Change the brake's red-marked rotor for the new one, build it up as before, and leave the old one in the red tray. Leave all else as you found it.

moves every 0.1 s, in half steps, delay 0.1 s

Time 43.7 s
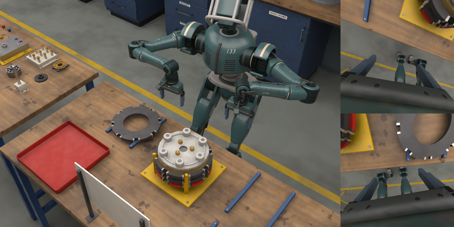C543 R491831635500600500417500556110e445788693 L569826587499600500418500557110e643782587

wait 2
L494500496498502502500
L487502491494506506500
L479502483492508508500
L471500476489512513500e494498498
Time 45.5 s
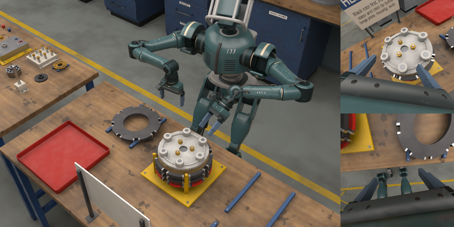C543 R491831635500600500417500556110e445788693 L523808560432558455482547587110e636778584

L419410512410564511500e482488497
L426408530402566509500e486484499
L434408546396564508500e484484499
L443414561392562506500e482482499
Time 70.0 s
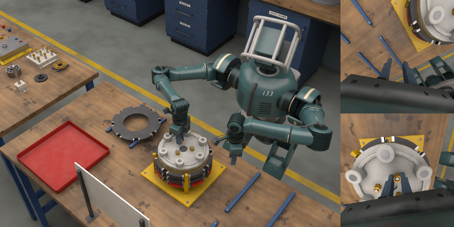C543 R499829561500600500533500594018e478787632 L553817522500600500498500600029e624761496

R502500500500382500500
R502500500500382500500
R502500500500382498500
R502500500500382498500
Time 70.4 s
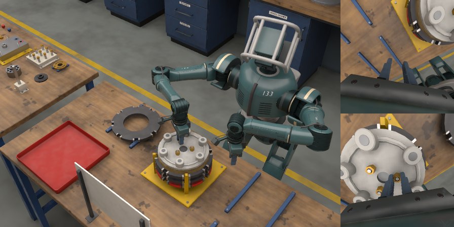C543 R499829561500600500447500585018e478788632 L553817522500600500498500600029e624761496

R502500500500382500500
R502500500500382500500e500500500
R502500500500380500500
R502500500500390500511
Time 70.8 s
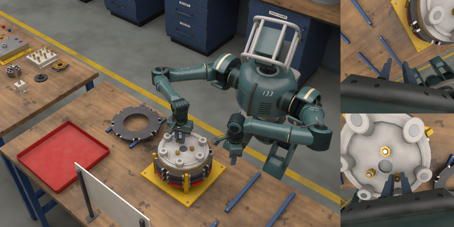C543 R500829561500600500401500511018e478788632 L553817522500600500498500600029e624760496

R502500500502432500500
hold
R502500500500496500500
hold
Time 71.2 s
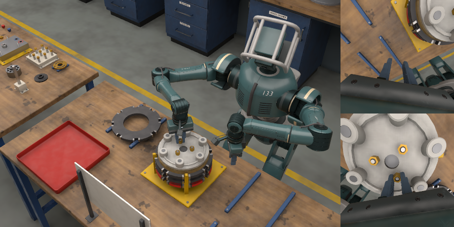C543 R500829561500600500402500480021e478789632 L553817522500600500498500600029e624760496

R500500502
R498500502500510500500
R498500500500550500500
R500500500500594500500
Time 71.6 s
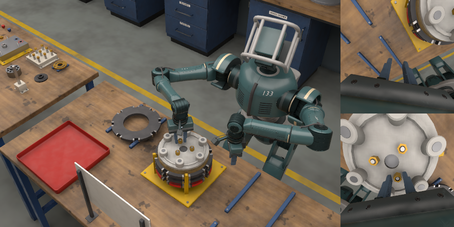C543 R500829561500600500400500496029e478789632 L553817522500600500498500600029e624760496

R500500500500614500500e500492502
R500500500500618500500
R500500500500618500500
R500500500500618500500
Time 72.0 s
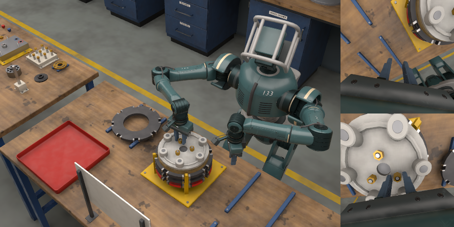C543 R500829561500600500426500567029e478788632 L553817522500600500498500600029e624760496

R500500500500618500500
R500500500500618500500e500492502
R500500500500618500500
R500500500500618500500
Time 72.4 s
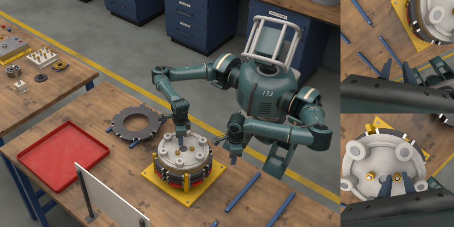C543 R500829561500600500505500600029e478787632 L553817522500600500498500600029e624760496

R500500500500618500500
R500500500500618500500
R500500500500618500500e500494502
R500500500500618502500
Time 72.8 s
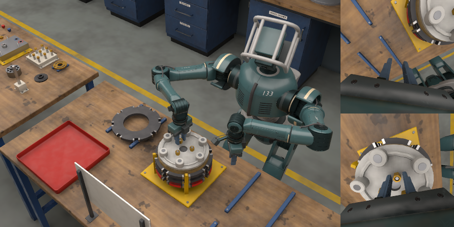C543 R500829561500600500581500558029e478787632 L553817522500600500498500600029e624760496

R500500500500618502500
R500500500500618500500
R500500500500618500500e500492502
R500500500500618500500
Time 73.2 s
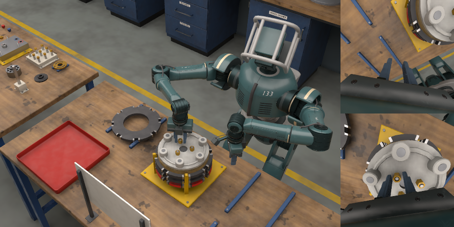C543 R500829561500600500593500462029e478785633 L553817522500600500498500600029e624761496

R500500500500618500500
R500500500500618500500
R500500500500618500500
R500500500500618500500e500492502
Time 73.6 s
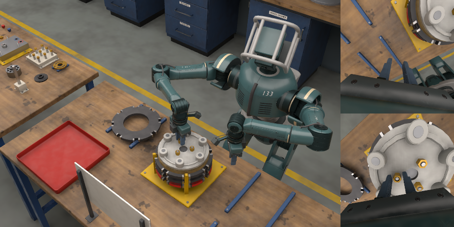C543 R500829561500600500528500404029e478785633 L553817522500600500498500600029e624761496

R500500500502618500500
R500500500502610500471
R500500500500570500500
hold
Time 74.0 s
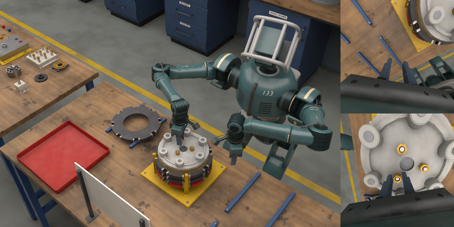C543 R500829561500600500456500410020e478783633 L553817522500600500498500600029e624760496

hold
hold
hold
R500500500500450500500
R500498500500400500500
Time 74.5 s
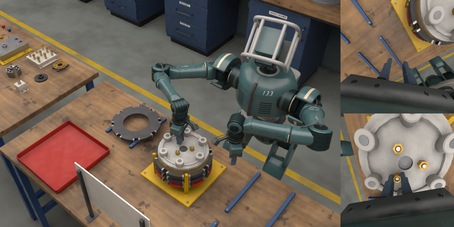C543 R500829561500600500469500405018e478784633 L553817522500600500498500600029e624760496

R500498500500384500500e500500500
R500498500500384500500
R500498500500382500500
R500498500500382500500
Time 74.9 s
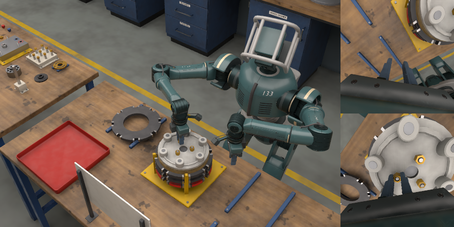C543 R500829561500600500554500416018e478784633 L553817522500600500498500600029e624760496

R500498500500382500500
R500498500500382500500
R500498498500382500500e500498500
R502498498500382498500
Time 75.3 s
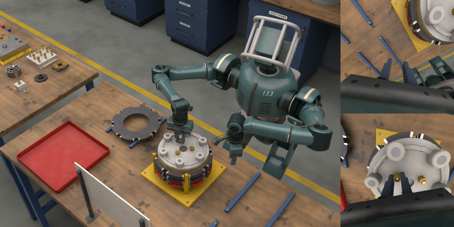C543 R500829561500600500599500489018e478785632 L553817522500600500498500600029e624761496

R502498500500382498500
R502498500500382498500
R502498500500382498500
R502498500500380498500
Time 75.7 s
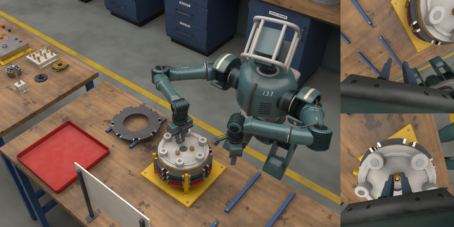C543 R500829561500600500578500562018e478786632 L553817522500600500498500600029e624761496

R502498500500382500500e500500500
R502498500500382500500
R502498500502382498500
R502498500502382498500
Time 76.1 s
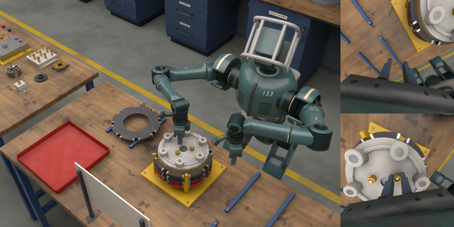C543 R500829561500600500489500599018e478787632 L553817522500600500498500600029e624761496

R502498500500382500500
R502500500500382500500e500500500
R502498500500382498500
R502498500500380498500
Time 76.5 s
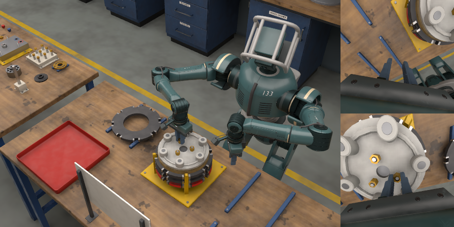C543 R500829561500600500416500553018e478788632 L553817522500600500498500600029e624760496

R502498500500382500500
R502498500500390500511
R502500500502430500500
R500500500
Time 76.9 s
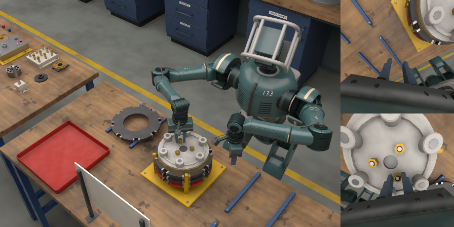C543 R500829561500600500402500482029e478789632 L553817522500600500498500600029e624760496

hold
R498500500500508500500
R500500500500550500500e500492504
R500500500500594500500
